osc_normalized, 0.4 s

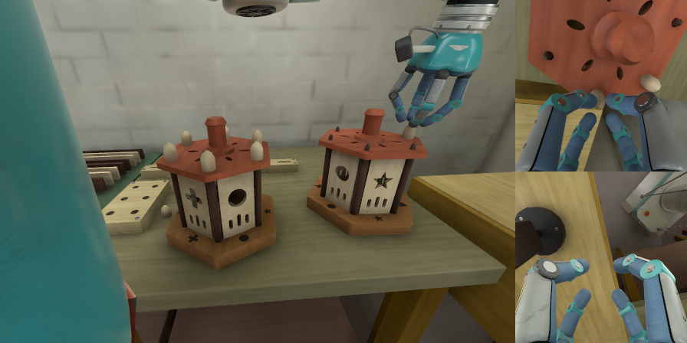R 422 -284 235, -1 -1 -100, 5 100 -1, 39, tips 0 -26 123, 26 0 123, 0 26 123, -26 0 123. L 602 189 184, 9 18 -98, -43 89 12, 20, tips 0 17 122, 15 0 122, 0 -17 123, -16 0 123. Base. Head 52 24. Camera 156 72 254, 56 72 -42, 78 -62 -2

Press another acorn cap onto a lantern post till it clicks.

[-0.003, 0.000, 0.001, 0.000, 0.000, 0.000, 0.38, 0.000, 0.000, 0.000, 0.000, 0.000, 0.000, 0.000, 0.000, 0.000, 0.000, 0.000, 0.000, -0.132, 0.263, 0.334, -0.045, 0.013, 0.018, 0.37, 0.000, 0.033, 0.006, 0.036, 0.000, -0.001, 0.000, -0.029, 0.000, -0.034, 0.000, -0.001, 0.000, 0.000, 0.000, 0.000, 0.000]
